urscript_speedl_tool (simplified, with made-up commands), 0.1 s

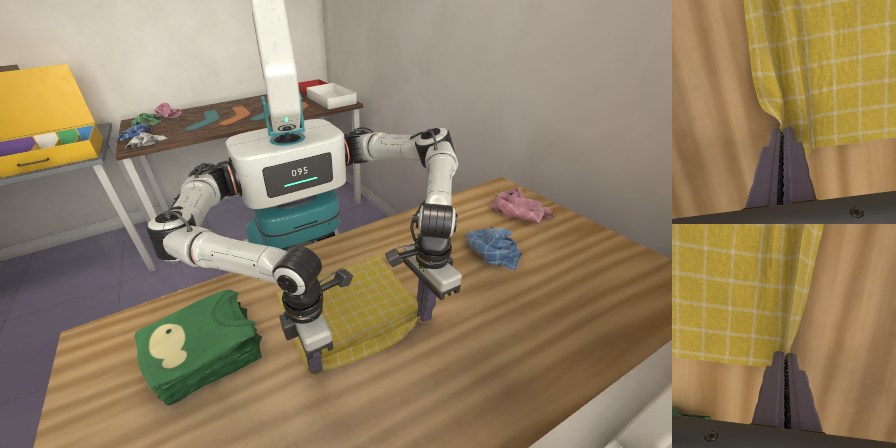R -80 620 373, 1 100 -2, 41 -2 -91, 2. L 167 621 488, 1 100 -3, -41 3 91, 2. Base. Camera 1450, -3 59 81, 100 6 0

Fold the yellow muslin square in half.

right: speedl(in_tool([0.003, -0.058, -0.085, -0.12, 0.00, 0.00]), a=5)
right: rq_move(255)
left: speedl(in_tool([0.000, 0.059, -0.085, 0.13, -0.01, 0.00]), a=5)
left: rq_move(255)
set_base([0.000, 0.000, 0.00])
